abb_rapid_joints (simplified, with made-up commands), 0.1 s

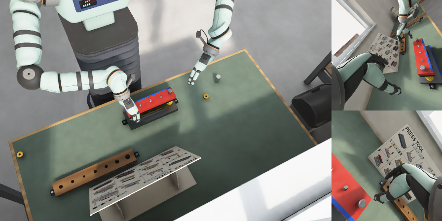R joints 63 34 -77 99 57 -84 102, 479 -36 158, -1 -1 -100, 99 14 -1, 34, tips 13 6 105, 13 67 105, 5 36 63. L joints 63 80 -75 103 129 -37 -26, 470 250 264, 4 -17 -99, -59 79 -16, 69, tips 13 2 105, 20 -80 105, 5 -81 105. Torso joints 425. Base. Camera 976 -177 1229, -39 23 -89, 44 90 4
T_ROB_R: MoveAbsJ [63.2,33.6,-77.1,98.5,56.6,-84.2,102.5], v10, fine, tool0;
T_ROB_R: g_MoveTo 33.6;
T_ROB_R: Set_thumb [13.2,5.6,105.0];
T_ROB_R: Set_index [12.8,67.4,105.3];
T_ROB_R: Set_middle [5.0,36.2,62.9];
T_ROB_L: MoveAbsJ [62.5,80.3,-74.7,103.0,129.0,-37.1,-26.4], v10, fine, tool0;
T_ROB_L: g_MoveTo 69.4;
T_ROB_L: Set_thumb [12.6,1.7,104.7];
T_ROB_L: Set_index [20.0,-80.0,105.3];
T_ROB_L: Set_middle [5.2,-80.6,105.4];
Set_torso [424.6];
Set_base [0.0,0.0,0.0];

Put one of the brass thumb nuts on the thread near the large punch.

T_ROB_R: MoveAbsJ [61.5,41.6,-77.1,97.3,54.7,-71.0,89.2], v400, fine, tool0;
T_ROB_R: g_MoveTo 23.1;
T_ROB_R: Set_thumb [13.2,17.4,103.4];
T_ROB_R: Set_index [13.8,54.7,102.8];
T_ROB_R: Set_middle [5.0,36.2,61.4];
T_ROB_L: MoveAbsJ [62.4,80.3,-74.6,103.0,129.1,-37.2,-26.5], v10, fine, tool0;
T_ROB_L: g_MoveTo 69.3;
T_ROB_L: Set_thumb [12.4,2.6,104.9];
T_ROB_L: Set_index [20.0,-81.0,105.4];
T_ROB_L: Set_middle [5.1,-80.4,105.4];
Set_base [0.1,0.0,0.0];
